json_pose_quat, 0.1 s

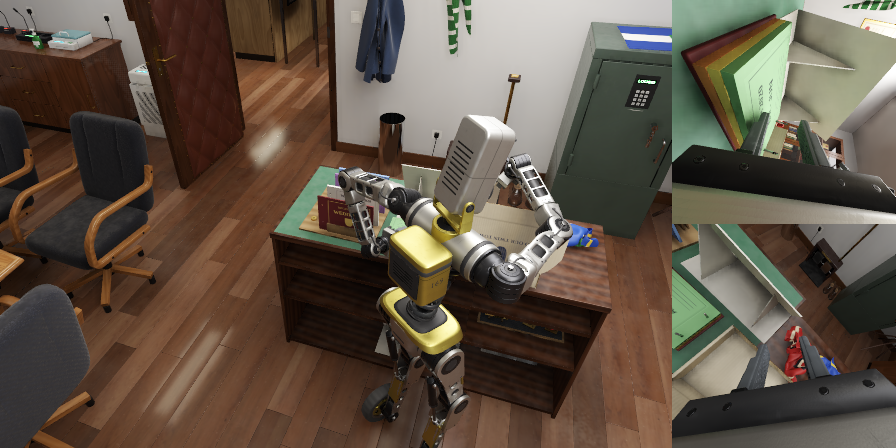R 530 212 1131, 39 51 -77, 88 4 47, 42. L 214 407 873, 96 22 -19, 19 5 98, 41. Base. Camera -799 -767 2170, 39 67 -63, 85 -52 -2
{"right": {"position": [0.530, 0.212, 1.131], "rotation": [0.015, -0.602, -0.722, -0.340], "gripper": 0.042}, "left": {"position": [0.214, 0.407, 0.873], "rotation": [0.395, 0.479, 0.606, 0.497], "gripper": 0.041}, "base": [0.000, 0.000, 0.000]}

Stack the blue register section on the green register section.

{"left": {"position": [0.208, 0.405, 0.888], "rotation": [0.390, 0.487, 0.609, 0.490]}}
